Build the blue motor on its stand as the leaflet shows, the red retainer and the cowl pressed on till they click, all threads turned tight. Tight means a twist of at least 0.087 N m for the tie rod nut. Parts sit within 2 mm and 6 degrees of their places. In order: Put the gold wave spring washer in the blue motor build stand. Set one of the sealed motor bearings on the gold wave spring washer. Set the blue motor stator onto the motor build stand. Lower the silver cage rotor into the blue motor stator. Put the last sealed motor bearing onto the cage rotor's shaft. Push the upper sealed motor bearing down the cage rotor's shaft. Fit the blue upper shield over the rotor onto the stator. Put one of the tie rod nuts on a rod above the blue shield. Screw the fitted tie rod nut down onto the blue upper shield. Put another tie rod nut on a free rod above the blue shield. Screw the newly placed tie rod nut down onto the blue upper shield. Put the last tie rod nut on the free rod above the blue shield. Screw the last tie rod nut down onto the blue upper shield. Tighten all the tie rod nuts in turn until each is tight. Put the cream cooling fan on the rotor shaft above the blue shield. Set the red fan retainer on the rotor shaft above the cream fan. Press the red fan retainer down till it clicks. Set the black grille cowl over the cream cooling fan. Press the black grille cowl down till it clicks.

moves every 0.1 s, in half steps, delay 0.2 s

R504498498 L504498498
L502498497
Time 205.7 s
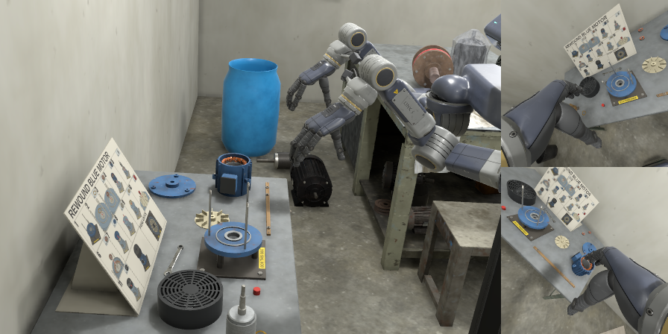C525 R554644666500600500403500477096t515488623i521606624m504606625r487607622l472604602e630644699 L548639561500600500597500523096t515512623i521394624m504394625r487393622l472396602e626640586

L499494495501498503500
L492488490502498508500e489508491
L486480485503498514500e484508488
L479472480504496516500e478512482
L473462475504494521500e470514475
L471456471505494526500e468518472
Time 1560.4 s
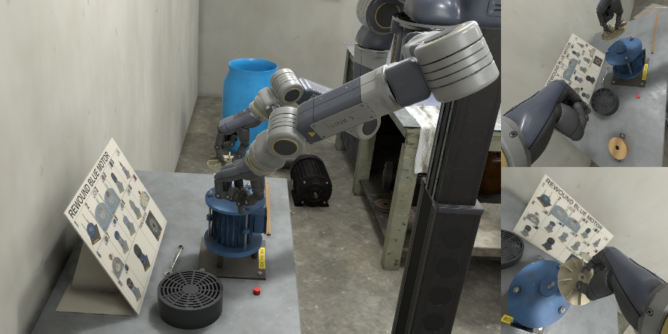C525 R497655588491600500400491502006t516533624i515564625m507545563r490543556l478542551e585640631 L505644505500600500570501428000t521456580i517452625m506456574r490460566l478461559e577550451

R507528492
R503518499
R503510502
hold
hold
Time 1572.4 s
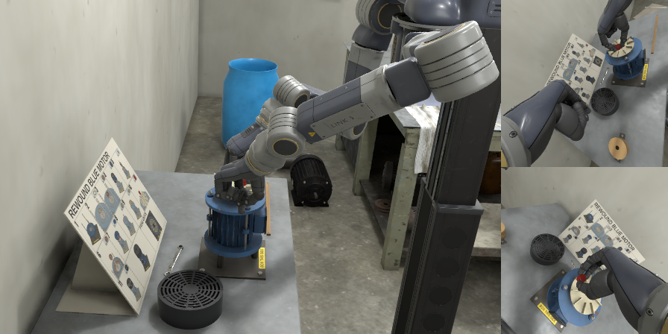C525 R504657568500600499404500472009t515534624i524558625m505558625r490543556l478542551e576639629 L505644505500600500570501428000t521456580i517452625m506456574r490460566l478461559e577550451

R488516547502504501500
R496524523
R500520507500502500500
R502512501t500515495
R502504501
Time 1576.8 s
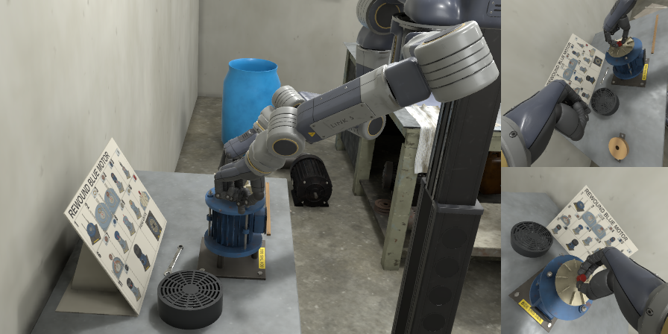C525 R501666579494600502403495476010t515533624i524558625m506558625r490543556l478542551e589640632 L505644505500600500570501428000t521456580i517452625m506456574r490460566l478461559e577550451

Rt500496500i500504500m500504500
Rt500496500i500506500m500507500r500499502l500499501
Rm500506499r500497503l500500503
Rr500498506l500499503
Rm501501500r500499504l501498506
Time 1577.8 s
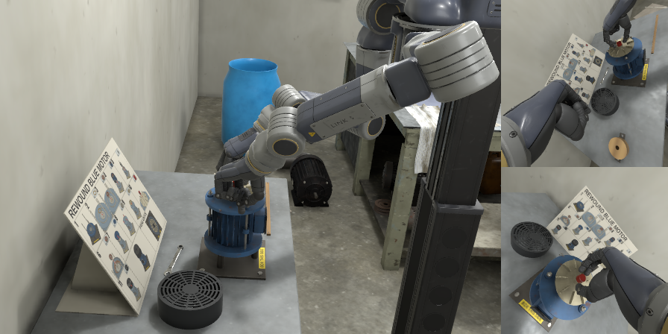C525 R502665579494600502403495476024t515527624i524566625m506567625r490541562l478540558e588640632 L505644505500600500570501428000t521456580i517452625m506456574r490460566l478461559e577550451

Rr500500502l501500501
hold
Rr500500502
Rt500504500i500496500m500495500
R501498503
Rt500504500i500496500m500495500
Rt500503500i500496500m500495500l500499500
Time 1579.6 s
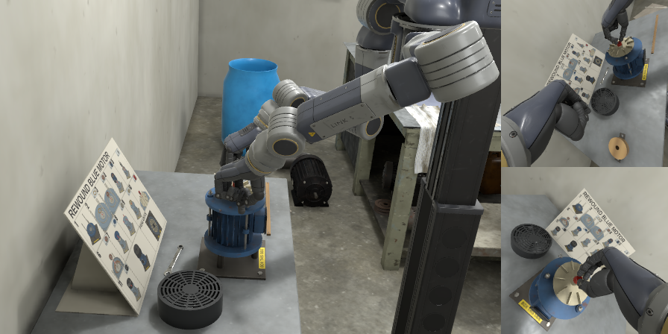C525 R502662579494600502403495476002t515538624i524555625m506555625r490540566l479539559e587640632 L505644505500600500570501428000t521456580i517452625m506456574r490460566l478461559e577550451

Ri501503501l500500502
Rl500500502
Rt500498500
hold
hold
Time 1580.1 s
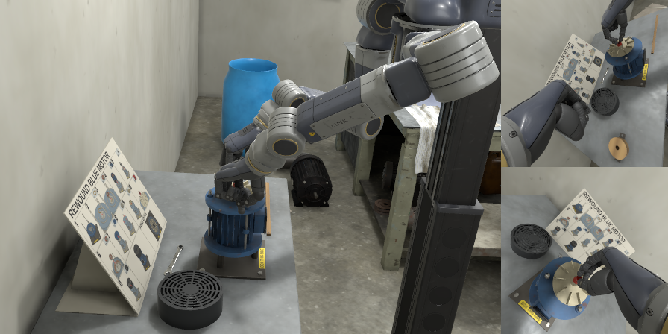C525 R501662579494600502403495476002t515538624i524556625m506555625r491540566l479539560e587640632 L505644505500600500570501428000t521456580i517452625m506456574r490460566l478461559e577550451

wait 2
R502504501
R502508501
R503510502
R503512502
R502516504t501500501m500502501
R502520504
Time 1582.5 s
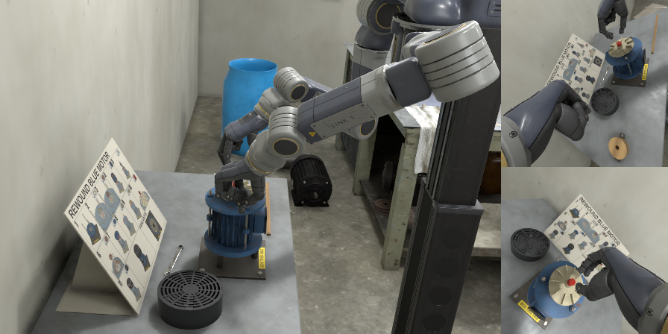C525 R501654579494600502403495476020t515529624i524564625m507564625r491540566l479539560e583640631 L505644505500600500570501428000t521456580i517452625m506456574r490460566l478461559e577550451

hold
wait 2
R500480500
R500460500
R500454500
R502460501e467494501
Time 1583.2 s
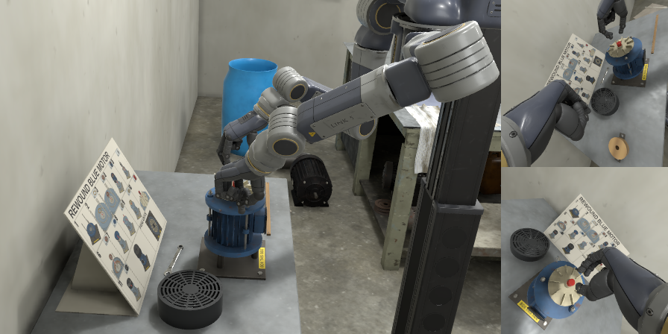C525 R501653579494600502403495476020t515529624i524564625m507564625r491540566l479539560e582640631 L505644505500600500570501428000t521456580i517452625m506456574r490460566l478461559e577550451

R501476503e477496503
R501492503
hold
hold
B501500500
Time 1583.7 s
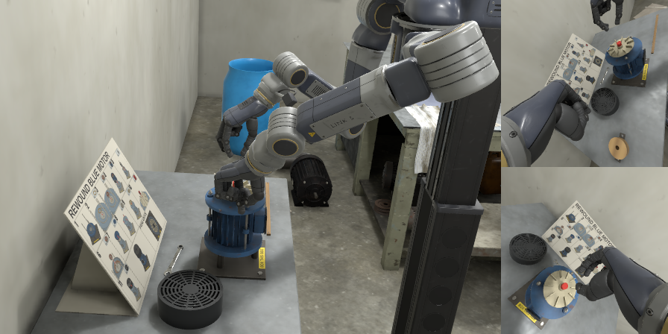C525 R500645579494600502403494476020t515529624i524564625m507564625r491540566l479539560e576639630 L505644505500600500570501428000t521456580i517452625m506456574r490460566l478461559e577550451

B508503500
B520507500
B532511500
B537513500
B534513500
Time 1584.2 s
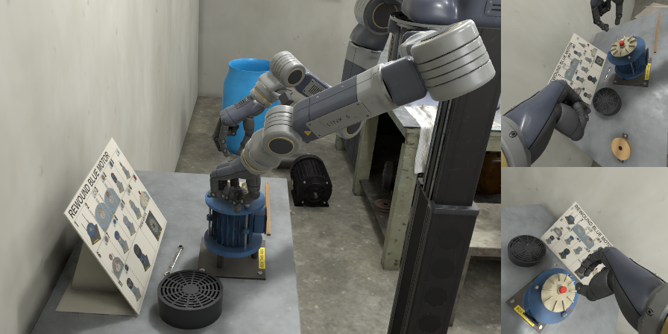C525 R497644578493600502403494476020t515529624i524564625m507564625r491540566l479539560e571639629 L501643503499600500570501428000t521456580i517452625m506456574r490460566l478461559e573550450

R497502501500500500500 B524509500
R511496504 B511504500
hold
hold
hold
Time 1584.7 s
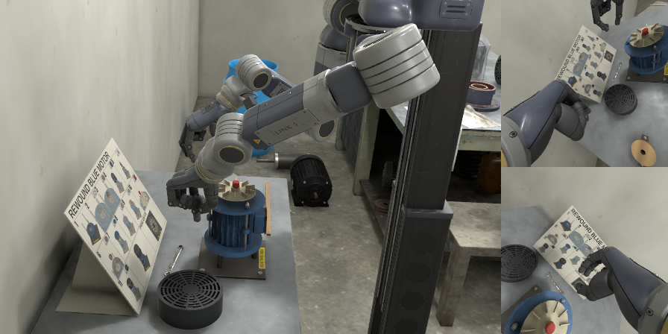C525 R479646571495600502403495476020t515529624i524564625m507564625r491540566l479539560e557639624 L483645497501600501570500428000t521456580i517452625m506456574r490460566l478461559e558550445

hold
hold
hold
hold
hold
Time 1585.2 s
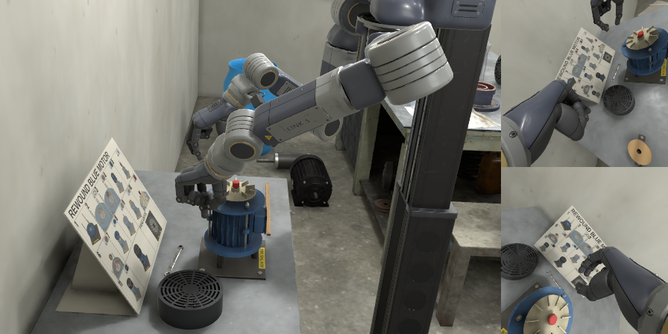C525 R482645573493600502403494476020t515529624i524564625m507564625r491540566l479539560e557639624 L487644499499600500570501428000t521456580i517452625m506456574r490460566l478461559e559550445

hold
R505498503 L505498503
R499510502e496510500 L499510502e496514500
R497528501e496526500 L496528502e497530501
R499540502e498540499 L499540502e498540499
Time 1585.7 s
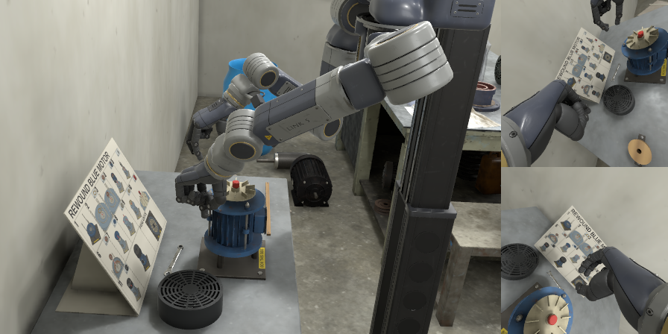C525 R482645573493600502403494476020t515529624i524564625m507564625r491540566l479539560e557639624 L487644498499600500570501428000t521456580i517452625m506456574r490460566l478461559e559550445

R501540503e498542499 L502540501e500542500
R503534502e497538501 L503532502e502536501
R505520503e497524501 L505518503e500524500
hold
hold
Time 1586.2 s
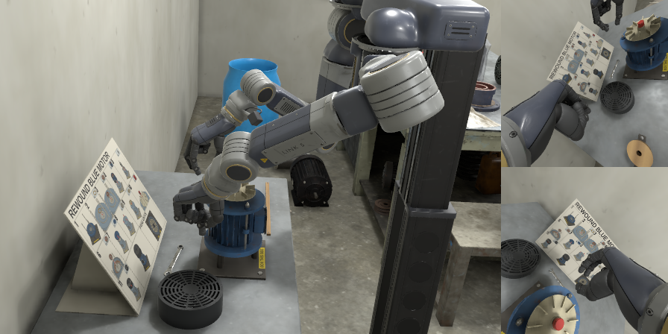C525 R482655572494600502403494476020t515529624i524564625m507564625r491540566l479539560e557648624 L486654498500600500570501428000t521456580i517452625m506456574r490460566l478461559e558560445

hold
hold
hold
Lt500500502i499497501m500500501
Lt499502518i499484504m499500512
Lt496519538i501462504m499491531
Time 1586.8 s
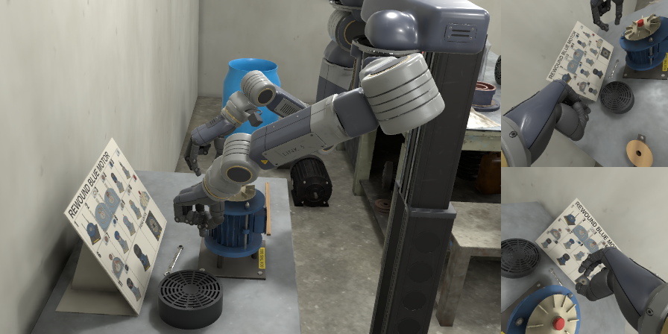C525 R482656573494600502403494476020t515529624i524564625m507564625r491540566l479539560e557649624 L486654498500600500570501428000t521456580i517452625m506456574r490460566l478461559e558561445

Lt495542541i504456501m499463546
Lt495552526i506459497m500440538
Lt498536508i504480497m501447520l501500500
Lt499519498i504485496
Lt500508498m501490499
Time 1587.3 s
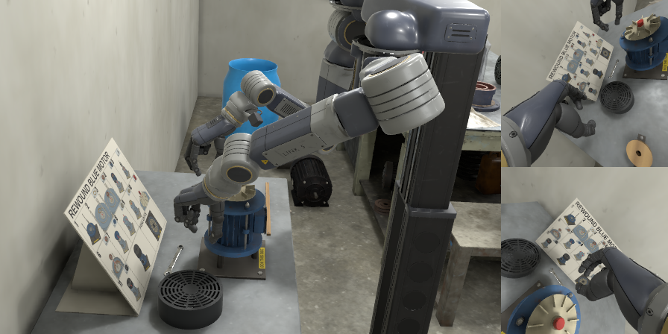C525 R482656573494600502403494476020t515529624i524564625m507564625r491540566l479539560e557649624 L486654498500600500570501428059t516491625i520409628m505425622r490460566l478461559e558561445

hold
hold
Re487498513 Li500497499m500499500
Re478496524
Re475494527
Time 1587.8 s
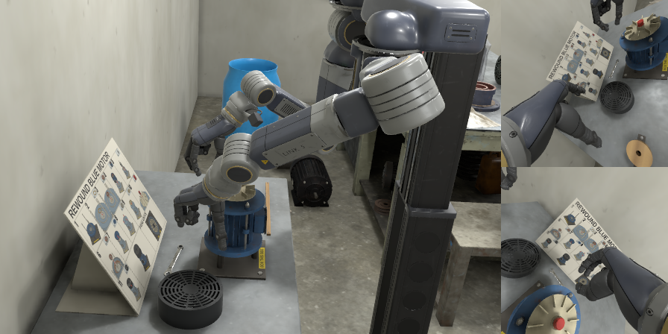C525 R482656573494600502403494476020t515529624i524564625m507564625r491540566l479539560e557649624 L486654498500600500570501428096t516512623i524397625m506394625r490460566l479461559e558561445

Re474492529
R502498501e472488532
Re468486534
Re463482538
Re457478542
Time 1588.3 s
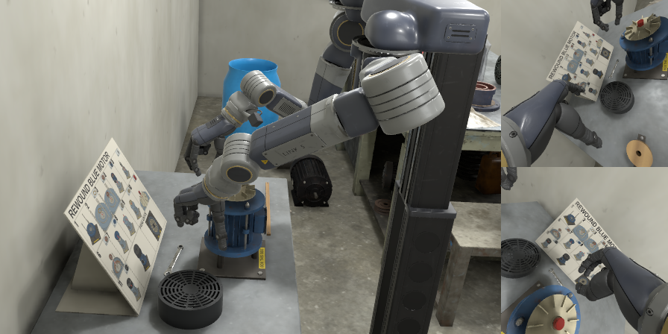C525 R482655573493600502403494476020t515529624i524564625m507564625r491540566l479539560e551647632 L486654498500600500570501428096t516512623i524395625m506394625r490460566l479461559e558561445

Re452472546
Re448466548
R503498502e445458546
Re443452545
Re442446542
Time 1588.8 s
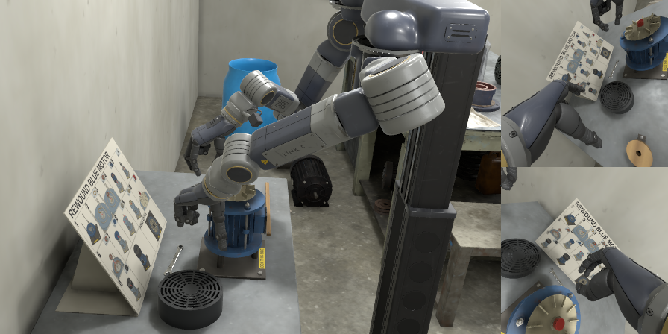C525 R482656573493600502403494476020t515529624i524564625m507564625r491540566l479539560e539641643 L486654498500600500570501428096t516512623i524395625m506394625r490460566l479461559e559561445

Re442440538
Re443434533
Re444428527
Re446424521
Re449420516
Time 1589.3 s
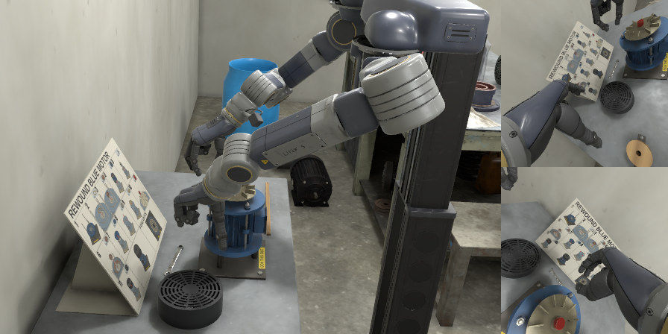C525 R482656573493600502403494476020t515529624i524564625m507564625r491540566l479539560e523625654 L486654498500600500570501428096t516512623i524395625m506394625r490460566l479461559e559561445

Re451418508
Re461430502
hold
hold
R503500502
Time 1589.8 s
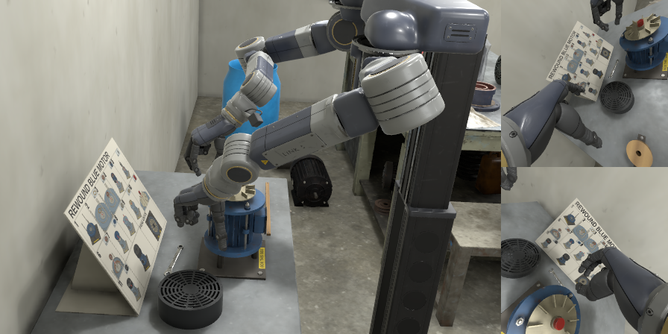C525 R482656573493600502403494476020t515529624i524564625m507564625r491540566l479539560e510604658 L486654498500600500570501428096t516512623i524395625m506394625r490460566l479461559e559561445

hold
hold
Le501512498
Le513534494
Le521550492
Le526558492
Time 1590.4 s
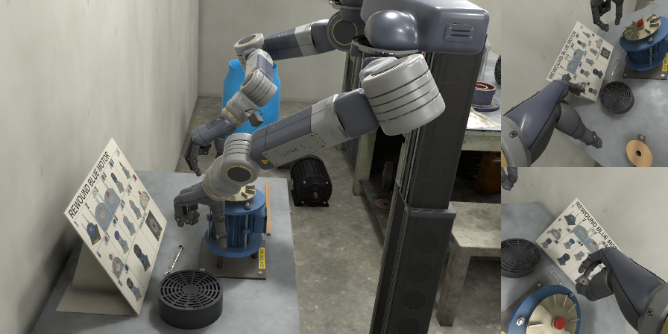C525 R482656573494600502403494476020t515529624i524564625m507564625r491540566l479539560e510604658 L486654498500600500570501428096t516512623i524395625m506394625r490460566l479461559e559562445

Le527566493
Le527568498
Le518554501
hold
hold
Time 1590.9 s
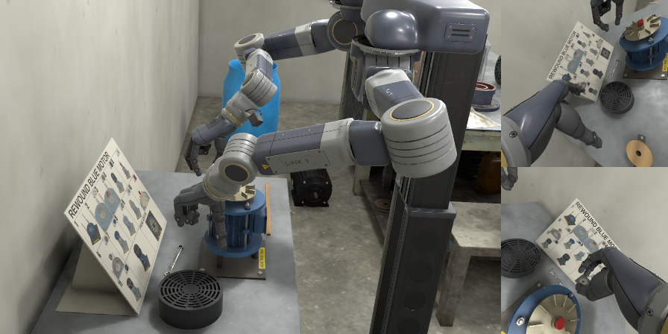C525 R482656572494600502403494476020t515529624i524564625m507564625r491540566l479539560e510604658 L486654498500600501570501428096t516512623i524395625m506394625r490460566l479461559e567578443

hold
hold
Rt500494500i500507500m500506500 L499520509499490495500t499490501i500506501m500506500
Rt500485500i500515500m500515500 L497540517496476491500t499484501i500512501m500512500
L492550521495464485500t500485501i500511500m500512500
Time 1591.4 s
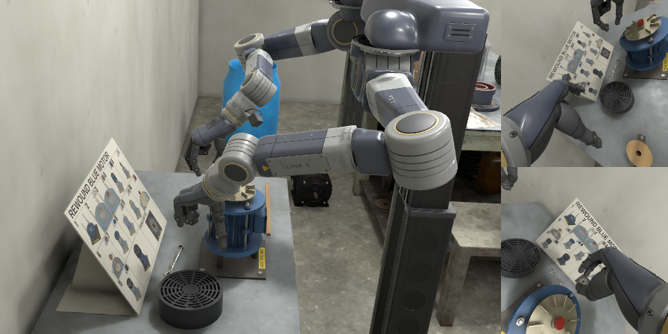C525 R482656573494600502403494476020t515529624i524564625m507564625r491540566l479539560e510604658 L486654498500600500570500428096t516512623i524395625m506394625r490460566l479461559e568581443

L492552521494454483500t500488500m500512500
L494548518496448484500t500487500i500507499m500512500
L495542516499446483500t500493500i500512500m500512500
R503498502 L497538510500444484500t500494500i500512500m500510500
R503500499500502500500 L498536508501444487500t500497500i500505500m500505500
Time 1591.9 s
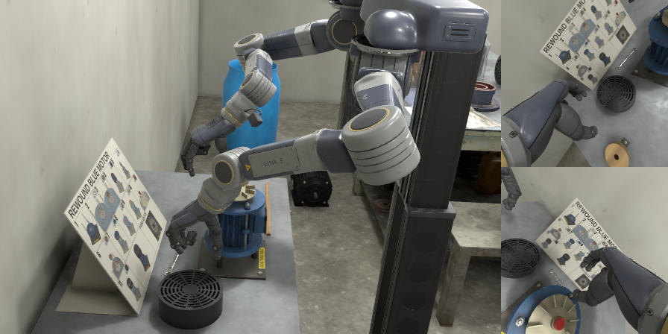C525 R482656573494600502403494476049t515515624i524579625m507579625r491540566l479539560e510604658 L484668503514599499589487457068t515492624i523409625m506410625r490460566l479461559e554580445

R496506491499512495500 L498534508503444488500t500499500m500501500
R488516481500522488500e483512457 L498532508504444489500t500492499i500503500m500503499r500500498l500499499e488554516
R486524473500536484500e479518438 L499530506504444489500t500499500i500502500m500502500r500500499l500499500e490548517
R485528467499546483500e485526428 L500528504506444490500t501491499i500506499m500506499r500500498l500500499e493550519
R486530468496552484500e491530429 L500526504507442492500t500503500i501500500m500499500r500500501l500500501e499548521
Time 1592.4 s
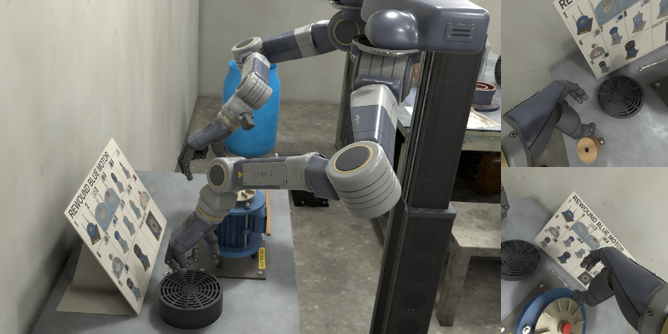C525 R480658570500600502401500488050t515514624i524579625m507579625r491540566l479539560e508605653 L484679506525596514596473512048t515484624i523420625m506420625r490460566l479461559e550597448

R488532469495554485500e494528431 L501522505506442494500i500499500
R490534471492554486500e500526434 L504520505506444494500
R490534471491554488500e504522439 L504520505508444495500
R491536472490554489500e506520443 L504518505508444495500
R493540473488554488500e508520447 L504518505507444497500
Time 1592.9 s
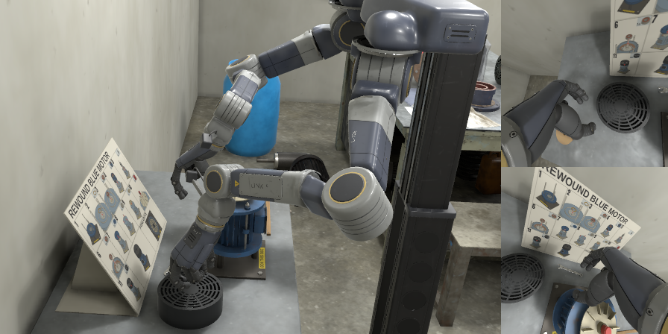C525 R477666561514599494406515532050t515514624i524579625m507579625r491540566l479539560e506613634 L483685507521593531577465553049t515485624i524421625m506421625r490460566l478461560e551610453

R492544470487554490500 L504516505508444498500
R492550470485552491500 L504516505508444498500
R496558472484552492500 L504516505507444500500
R498564473482552494500 L506514506509444501500e514536527
R499566474481548496500 L506514506508444502500e516534528
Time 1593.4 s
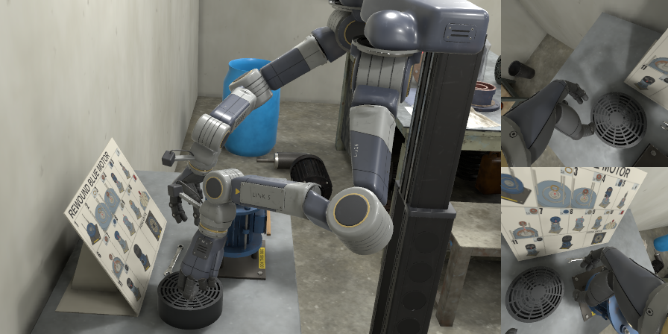C525 R474680551517595473440532574050t515514624i524579625m507579625r491540566l479539560e509619619 L483691508500589546534457584050t515485624i523421625m506420625r490460566l478461560e555621460

R501564479481542496500 L507516504508444502500e518536532
R500550488485532498500 L507518504508448502500e520534533
R500534496488520500500 L506518506507454504500e518530532
R503520499493512500500 L504516505507466504500e515522525
R503510502496506500500 L504512505505478503500e511516516
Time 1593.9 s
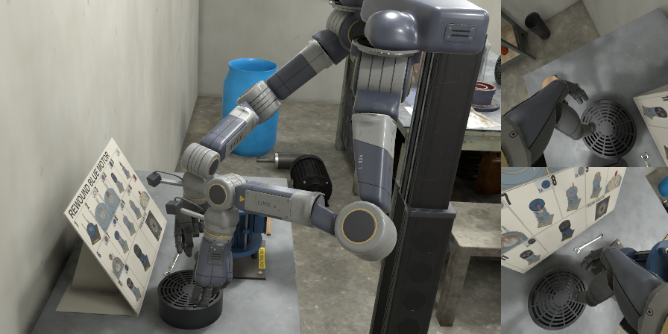C525 R473696544506589454473546585050t515514624i524579625m507579625r491540566l479539560e514624611 L483695509474585546490450586050t515485624i523421625m506420625r490460566l478461560e560631469

R502502501 L503508502503486502500e506510510
L502506501502492501500
hold
hold
hold
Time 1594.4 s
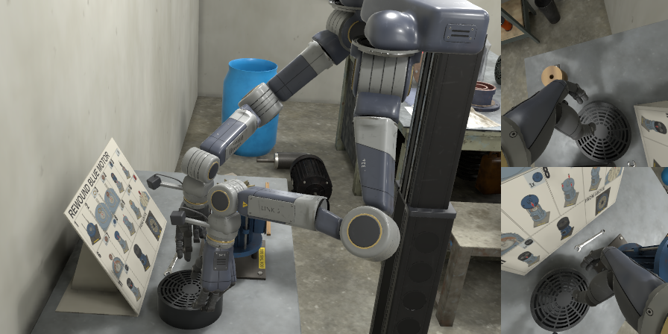C525 R473699544505587451477548584050t515514624i524579625m507579625r491540566l479539560e515626612 L483698509465582544477447581050t515485624i523421625m506420625r490460566l478461560e563635473

hold
hold
L502498501
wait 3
R503524495 L501524505
R504548489 L501548510501500503500
R505554491 L501554510
R504546498497500501500 L501546505e494506510
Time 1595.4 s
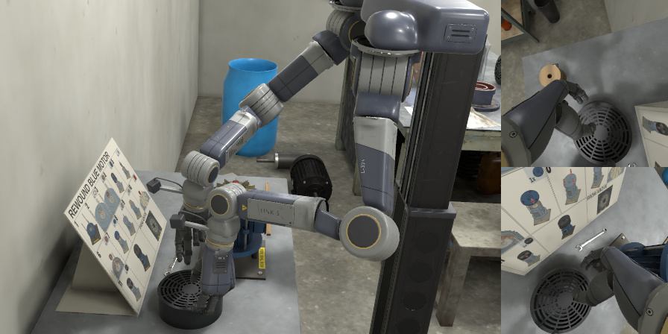C525 R473701543505587451477548584050t515514624i524579625m507579625r491540566l479539560e516626610 L483700510465582544477447581050t515485624i523421625m506420625r490460566l478461560e563636474

R505528496 L500526507
R507508492 L500508512
R506498490 L499500513
R505498491 L499498513
R505498491 L499498513
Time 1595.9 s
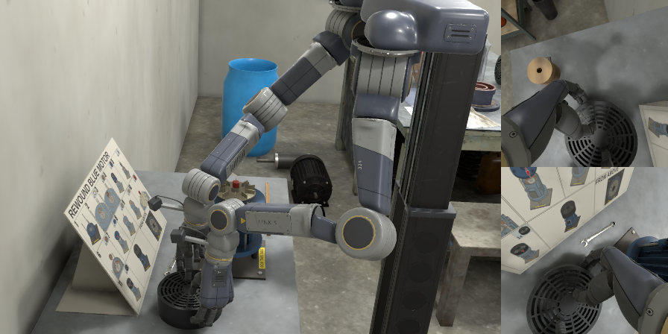C525 R474711540505587450476549584050t515514624i524579625m507580625r491540566l479539560e518627604 L482710512464582545478446581050t515485624i523421625m506420625r490460566l478461560e562638477

R505498491m499498500 L499498513m500502500
R505498491 Lm500504500
Li500502500
Ri499497500m499495500 Li500503500m500506500
Lm500507500
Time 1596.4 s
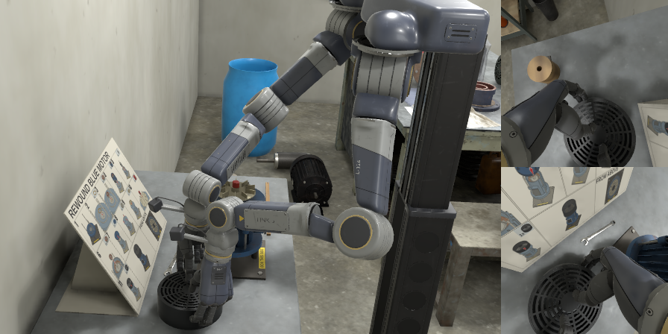C525 R474711539504587451477548584053t515514624i524581625m506583625r491540566l479539560e518626602 L482710513464583543477447582053t515486624i524419625m507417625r490460566l478461560e561639478

R503496495i499496500m500494500 L500496512i500504500
R503482495m500493500 L500484512m499508500
R504466493i500495500 L501466510m499509500
R508448486497498501500m500492499e484488511 L506448501502498501500i499504500m499510500
R510434476497496501500i500494500m500491499 L511436493i499505500m499511499
R516430458i500494500m500491499 L513432478e515482472
R518434446i500494500m500490499 L513434463m500511498e516476465
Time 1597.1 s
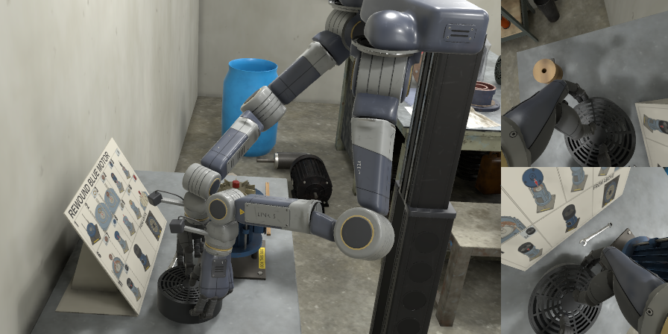C525 R474704538504587452476548585053t515514624i524581625m506583626r491540566l479539560e517625605 L482704512464583543476447582052t515486624i524420625m506417626r490460566l478461560e562638477

R519440444498504499500i500494500 L509440461503506502500e515474467
R518446450497508498500m500490498 L505448468503510502500m500511498e512476472
R518458462496506500500i499494499m500490498 L504462481e508482479
R516470473m499489498 L505474491503504499500m499512498e507488488
R514482480 L506482501e506494494
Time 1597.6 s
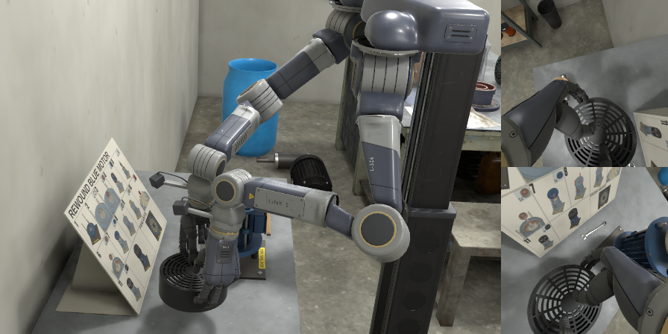C525 R477688528503588452478547585052t515514624i524580626m507582626r491540566l479539560e514619598 L485688501465583544479447582051t515486624i524421626m507419626r490460566l478461560e567631468

R512488484 L504488505503502502500
Rm500489498
Lm500513497
hold
hold
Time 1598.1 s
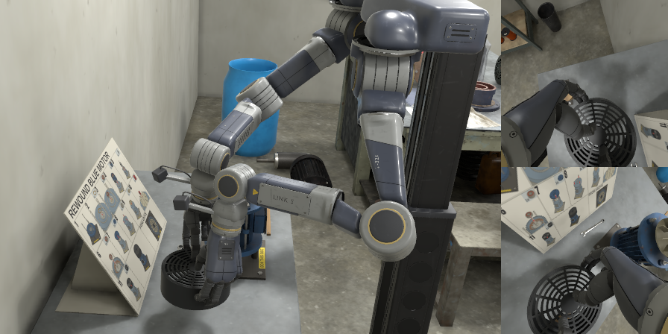C525 R479684524502588452479548585051t515514624i524579625m506580626r491540566l479539560e514617596 L486684497465583544480448583051t515486624i524421626m506419626r490460566l478461560e569629466

Lm499513497
R508486491e501488494 L501488514m499513497e499492502
R508470491m500489497e501472494 L501472514i500502499e499476502
R508456491m500488497e501458494 L501460514m499513497e498464503
R508454491e501454494 L502456515m500514497e498460503
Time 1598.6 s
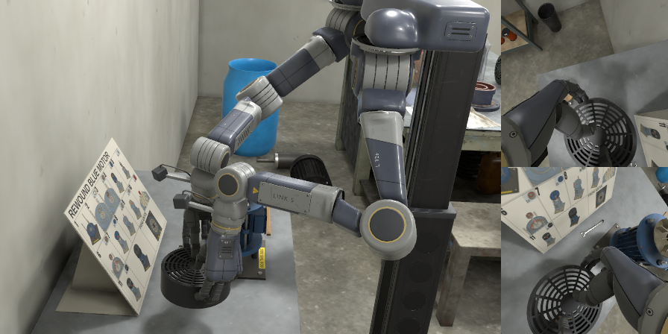C525 R479684524502588452479548586051t515514624i524579625m506580626r491540566l479539560e514617596 L486683497465583544480448583050t515486624i524422626m506420625r490460566l478461560e569628466

R507462492i500496500e501460494 L501462517i500501500e496466502
R508476491e501476494 L500478516e496480502
R508490491m499488498 Lm499514497
hold
hold
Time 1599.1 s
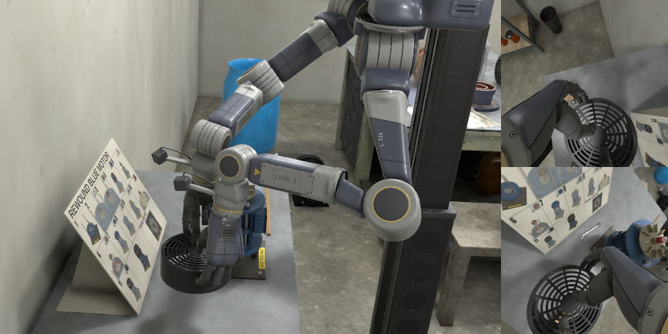C525 R479674524502588452479547586050t515514624i524579625m507580625r491540566l479539560e514607596 L486673497465583544480448583050t515486624i524421625m507420625r490460566l478461560e569619466

Li500501500
Ri499496500
B497499500
Ri499497500 Lm499515497 B489496500
Li500500501 B477491500
R516494493496500500500 B464485500
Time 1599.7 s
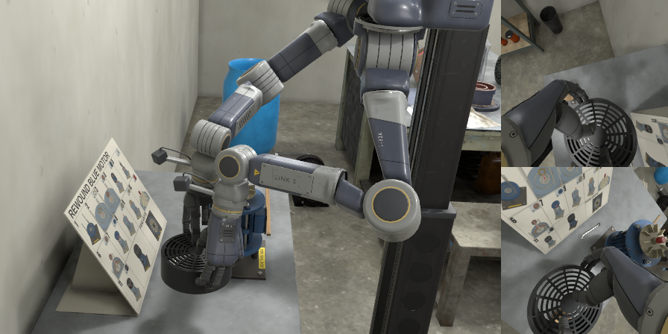C525 R479674524502588452479547586050t515514624i524579625m506580625r491540566l479539560e514607596 L486674497466583544480448583050t515486624i524421625m506420625r490460566l478461560e569619466

Rm500487497 Lm500515497 B454481500
B448479500
B444478500
R503498490 L496500514 B443478500
Rm500486497 Lm499516497 B446478499
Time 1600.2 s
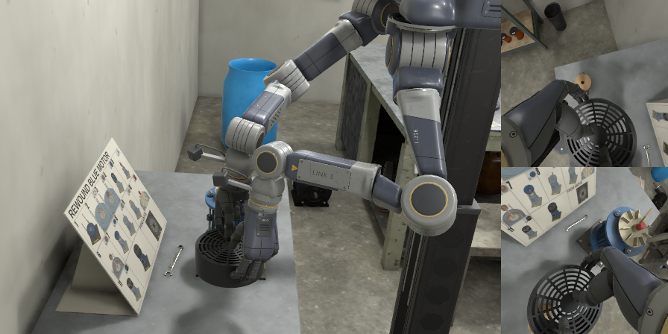C525 R500674532502588452480548586051t515514624i523579626m506580625r491540566l479539560e534607605 L507673505465583544480448583050t515486624i524421626m506420625r490460566l478461560e590619473

B451480499
Li499501499 B458483500
B467487500
Li499500499 B479492500
Ri500497499m499486497 Lm500516496 B491497500
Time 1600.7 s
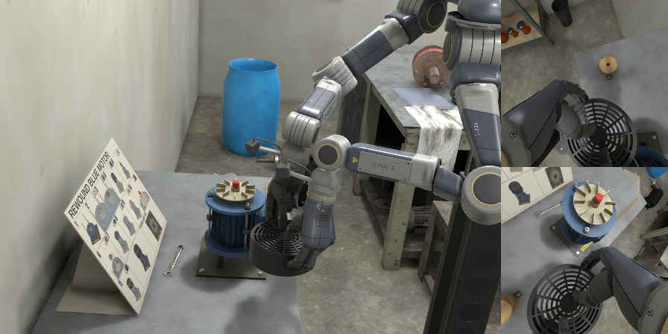C525 R527674543502588452480548586050t515514624i523579626m507580625r491540566l479539560e563607615 L533673516465583544480448583050t515486624i524421626m506420625r490460566l478461560e618619485

hold
hold
Li501500500m499516496
Ri500497500
hold
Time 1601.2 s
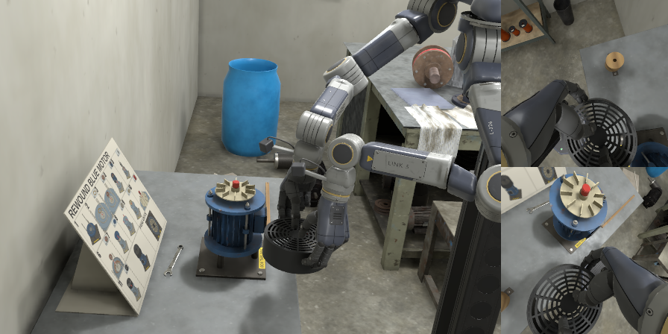C525 R534674545502588452480548586050t515514624i524579625m506580625r491540566l479539560e569607617 L540674518466583544480448583050t515486624i523421625m507420625r490460566l478461560e623619487

hold
Lm499516496
hold
Rm500485497
Ri500498500
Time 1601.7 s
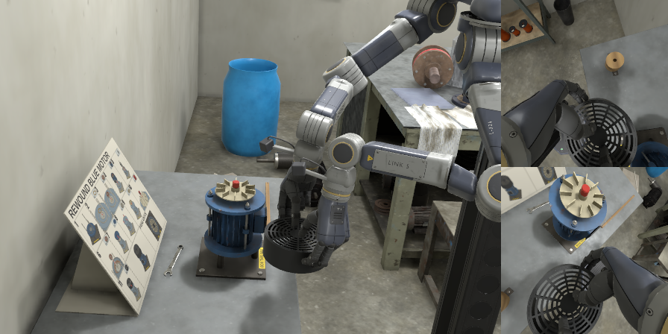C525 R534674546502588452480548586050t515514624i524579625m506580625r491540566l479539560e569607617 L541673518465583544480448583050t515486624i524421625m506420625r490460566l478461560e624619487

hold
hold
hold
Ri499498501m499485498
hold
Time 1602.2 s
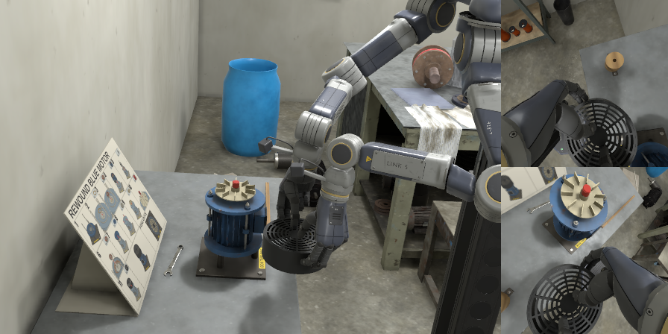C525 R534674546502588452480548586050t515514624i524579625m507580625r491540566l479539560e569607617 L541673518466583544480448583050t515486624i524421625m506420625r490460566l478461560e624619487

R505494491 L499494518m499516497
R502480501m499485497 L494482526
R496464511i500497499m499485496 L487468537
R487450522497498501500 L482454550
R479442532497496501500 L477444558506498501500
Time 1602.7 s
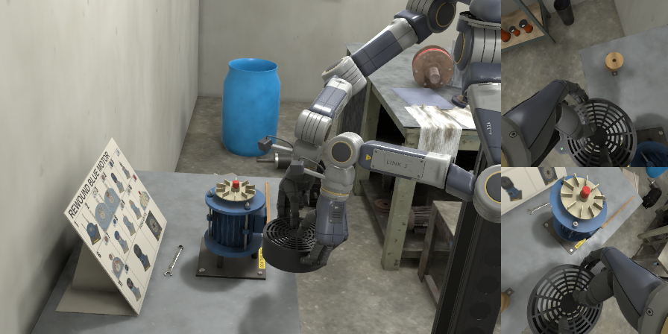C525 R534673546502588452480547586051t515514624i523579626m506580626r491540566l479539560e568607618 L541673519466583544480448583050t515486624i524421625m506420625r490460566l478461560e623619487

R473438537497494498500 L471440564506496501500m500517496e431498510
R468436542497494498500 L468440569506496501500e420492513
R464438544i500499500 L462442571e414488519
R463444546497496501500 L459446573506498501500m499518496e413486525
R461448549m500485496 L456450574e413480529
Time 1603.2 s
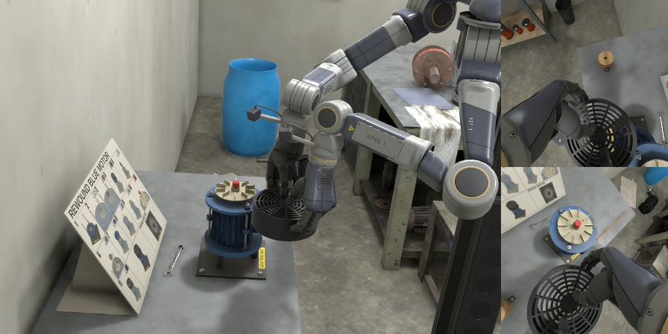C525 R525658558504588453478547586050t515514624i524579625m506579625r491540566l479539560e563604628 L533658531464583543477447582050t515486624i524421625m507420626r490460566l478461560e607618488

R460454551m500485496 L452454576505502503500e414476535
R457460553497500498500 L448462579505504503500e416474539
R456468555 L446470579m499518495e422474544
R453478556498500499500 L445480581506502501500e428476550
R453490556 L446490582508502502500e438478554
